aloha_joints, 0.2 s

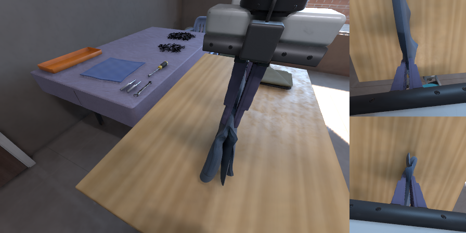R joints 125 4 -121 45 -47 97 47, 563 -92 247, 0 0 -100, -23 -97 0, 11. L joints 147 -2 -118 82 -29 80 50, 373 -47 248, 0 0 -100, -22 -98 0, 7. Torso joints 241. Base. Head 11 42. Camera 152 16 436, 73 14 -67, 19 -98 0
[2.562, -0.028, -2.059, 1.439, -0.504, 1.402, 0.876, 0.05, 2.181, 0.069, -2.116, 0.789, -0.813, 1.698, 0.826, 0.09, 0.241, 0.000, 0.000, 0.000, 0.196, 0.736]

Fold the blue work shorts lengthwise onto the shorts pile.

[2.560, -0.028, -2.062, 1.451, -0.504, 1.389, 0.880, 0.03, 2.181, 0.077, -2.118, 0.812, -0.815, 1.682, 0.834, 0.05, 0.264, 0.000, 0.000, 0.000, 0.196, 0.736]
